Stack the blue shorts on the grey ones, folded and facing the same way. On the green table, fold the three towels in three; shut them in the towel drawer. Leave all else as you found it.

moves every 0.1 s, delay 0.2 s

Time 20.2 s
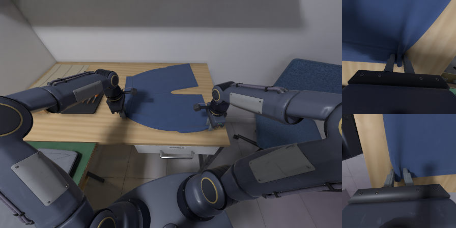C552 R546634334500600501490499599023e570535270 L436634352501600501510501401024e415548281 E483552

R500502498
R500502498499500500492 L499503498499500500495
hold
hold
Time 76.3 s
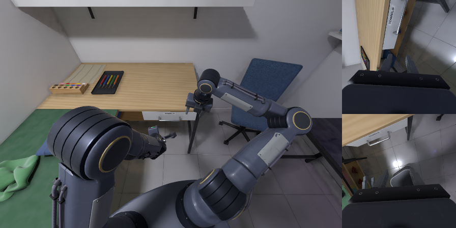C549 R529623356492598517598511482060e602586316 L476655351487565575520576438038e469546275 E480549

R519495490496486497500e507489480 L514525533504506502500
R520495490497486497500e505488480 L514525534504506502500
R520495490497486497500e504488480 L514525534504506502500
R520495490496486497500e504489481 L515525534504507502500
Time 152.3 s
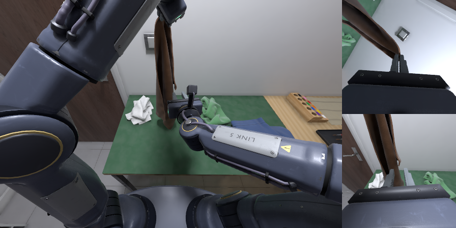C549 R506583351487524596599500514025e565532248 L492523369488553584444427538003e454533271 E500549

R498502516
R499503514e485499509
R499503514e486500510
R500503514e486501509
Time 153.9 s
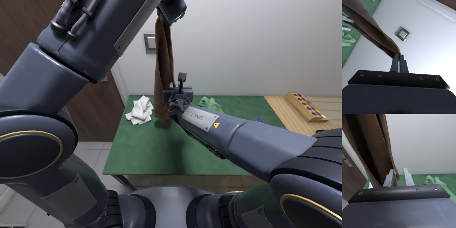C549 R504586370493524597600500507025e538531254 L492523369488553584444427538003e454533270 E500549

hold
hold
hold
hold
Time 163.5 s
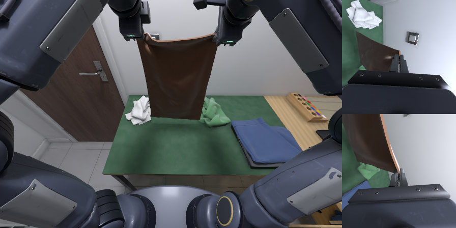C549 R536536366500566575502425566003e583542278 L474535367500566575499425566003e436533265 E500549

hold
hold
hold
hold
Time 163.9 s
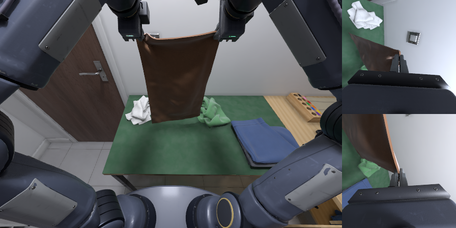C549 R536535366500567575500425567003e582542279 L474535367500567574500426567003e436533265 E500549

L500500499
hold
hold
hold
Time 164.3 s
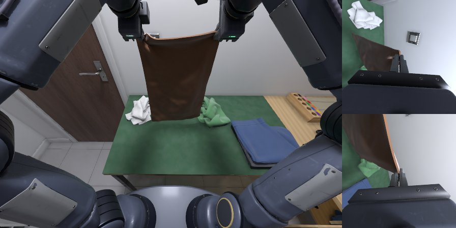C549 R536535366500567575500425567003e582542279 L474536367500567574500426567003e436533265 E500549

hold
L500499498
hold
hold
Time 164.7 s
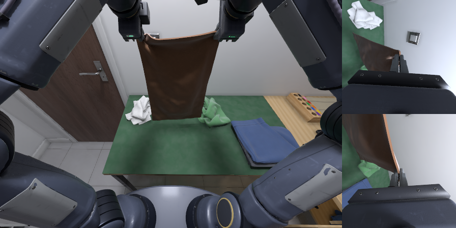C549 R536535366500567575500425567003e582542279 L474536367500567574500426567003e436533265 E500549

hold
hold
hold
hold
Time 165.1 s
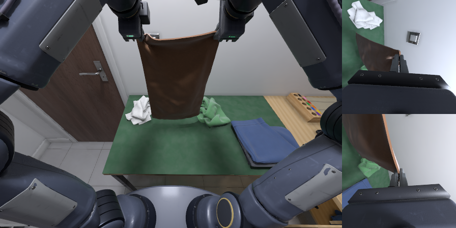C549 R536535366500567575500425567003e582542279 L474536367500567574500426567003e436533265 E500549

hold
hold
hold
hold
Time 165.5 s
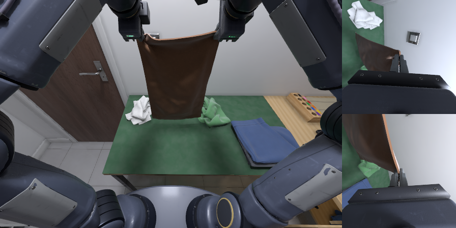C549 R536535366500567575500425567003e582542279 L474536367500567574500426567003e436533265 E500549

hold
hold
hold
R499502510501500500500 L498503510502500501500
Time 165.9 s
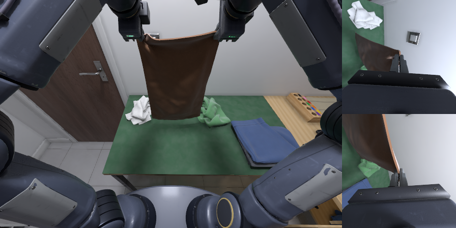C549 R536535366500567575500425567003e582542279 L474536367500567574500426567003e436533265 E500549

R499506521502500500500 L497506522503500501500
R498508527503500500500 L496508528503500500500
R498507526503499500500 L496507526503500500500
R499506524503499500500e499508518 L495506524504500500500
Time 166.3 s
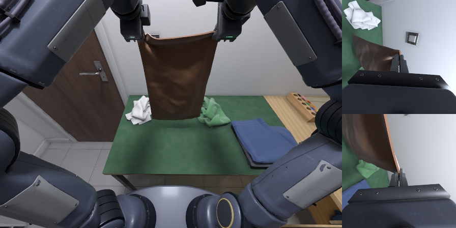C549 R536537371501566575500425566003e582543282 L474537372500566575500425566003e437533267 E500549

R499507525504500499500e499509518 L496507525504501500500
R499511525504500499500 L497511524504501500500
R499515523504500500500 L497515523504500500500
R499517523504500500500 L497517523504500500500
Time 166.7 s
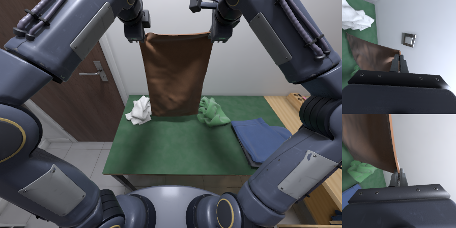C549 R535540381500563578500422563003e581546289 L472540382500562578500422562003e439534272 E500549

R499517520503500500500 L498517520503500501500
R499516506501500500500 L498517506501500501500
R500515491498500500500 L499514490498500500500
R500512482497499500500 L499512482497500500500
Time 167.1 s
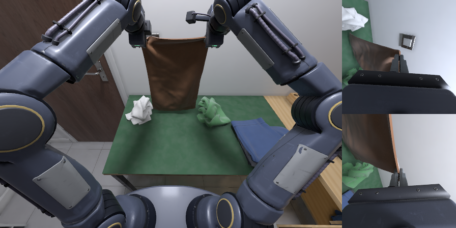C549 R535548393500558581500419558003e582549294 L471548393500558581500419558003e441535276 E500549

R500513482497500500500 L500513482497500500500
R500513483497500499500e507499491 L500513483497500500500
R499513482497500499500 L499513482497500500500
R500513481497500500500 L499513481497500500500
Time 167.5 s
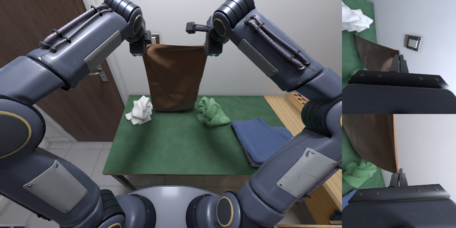C549 R535554388500561579500421561003e585548289 L471554388500561579500421561003e438534272 E500549

R500513480497500500500 L500513480497500500500
R500516478496499500500 L500516478496500500500
R499519475494499500500 L500519475495501501500
R500520473493500500500 L499520473494500501500
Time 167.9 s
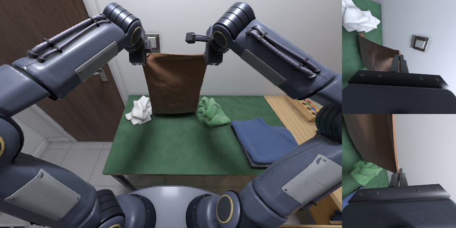C549 R535560381501564577500423564003e588546283 L471560381500564577499423564003e434533267 E500549

R499520473493500500500e504496483 L499520473493500500500
R500520473494500500500e503496483 L500520473493500500500
R500521473493500500500 L500521473493500500500
R500520475493500500500 L500520475494500500500
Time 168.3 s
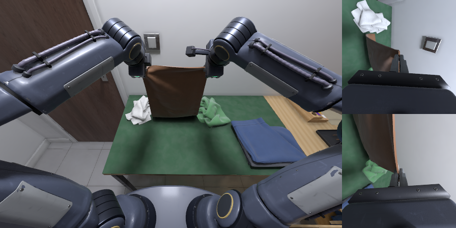C549 R535568371500569572500428569003e589544275 L471568372500569572500428569003e430533262 E500549

R499519477494500500500 L499520477494500500500
R499519478494500500500 L499520478493500500500
R500519478494500500500 L500519478493500500500
R500519478494500500500e497497485 L500519478494500500500
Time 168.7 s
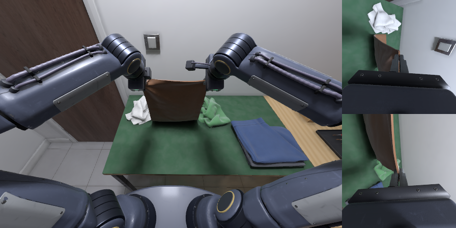C549 R535577361500576565500435576003e589542266 L471577361500575566500434575003e426534257 E500549

R500519477494500500500 L500519478494500500500
R500519478494500500500 L500519478494500500500
R501519478493500500500 L500519478494500500500
R501519477493500500500 L500519478494500500500
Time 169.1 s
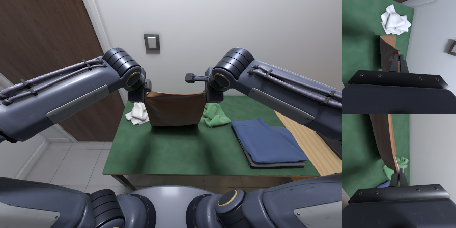C549 R534585352500581559500441581003e588540260 L471585352500581559500441581003e423535255 E500549

R500519478494500500500 L499519478494500500500
R500519478494500500500 L499519478494500500500
R500519478494500500500 L500519478494500500500
R500519478494500500500 L500519479494500500500
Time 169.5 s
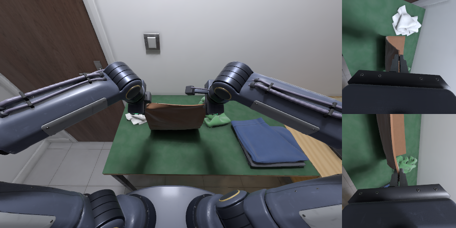C549 R535595342500586551500449586003e593543260 L471595342500586551500449586003e421535252 E500549

R500519478494500500500 L500519479494500500500
R500519479494500500500 L500519479494500500500
R500520479494500500500 L500519478494500501500
R499519479494500500500e504503499 L499518478494500500500
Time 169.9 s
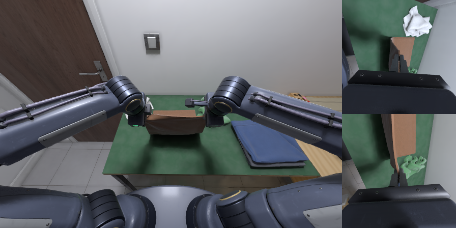C549 R535603333500590544500456590003e598546261 L471603333500590543500457590003e419536251 E500549

R500519478494500500500e503502499 L499519478494500500500
R500519478494500500500 L499519478494500500500
R500519478494500500500 L500519479494500500500
R499519478493500500500 L500519479493500500500
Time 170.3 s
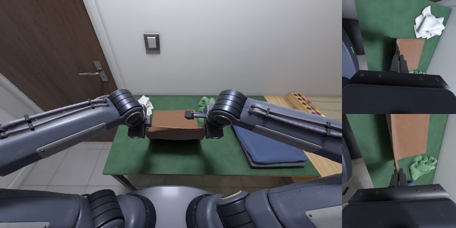C549 R535612324500593536500464593003e600548262 L471612324500593536500464593003e418537249 E500549

R499518478492500500500 L500519478492500500500
R500518478491500500500 L500519478492500500500
R500519478491500500500 L500519478492500500500
R500519479492500500500 L499519478491500500500
